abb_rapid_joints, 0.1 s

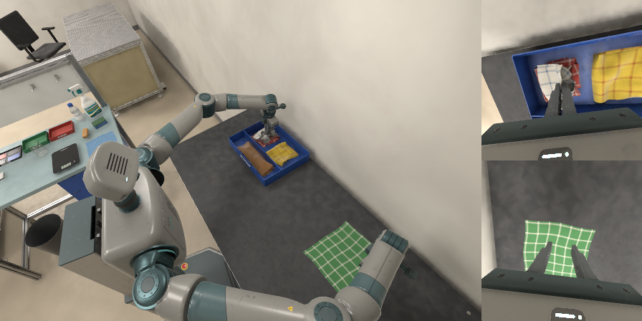R joints 98 38 -118 68 105 -71 -74, 734 -364 119, 0 0 -100, -98 -18 0, 49. L joints 85 45 -101 59 84 -81 27, 717 520 78, -3 20 -98, 17 -96 -20, 4. Torso joints 752. Base. Camera 320 -497 1150, 12 63 -77, 93 -35 -13
T_ROB_R: MoveAbsJ [98.1,37.5,-118.4,67.9,105.3,-70.8,-74.2], vmax, fine, tool0;
T_ROB_R: g_MoveTo 49.4;
T_ROB_L: MoveAbsJ [85.2,44.8,-100.9,59.4,83.8,-80.7,26.7], vmax, fine, tool0;
T_ROB_L: g_MoveTo 4.4;
Set_torso [751.5];
Set_base [0.0,0.0,0.0];

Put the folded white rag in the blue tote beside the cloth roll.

T_ROB_L: MoveAbsJ [84.4,43.2,-102.2,59.7,81.2,-80.5,29.4], vmax, fine, tool0;
T_ROB_L: g_MoveTo 0.0;
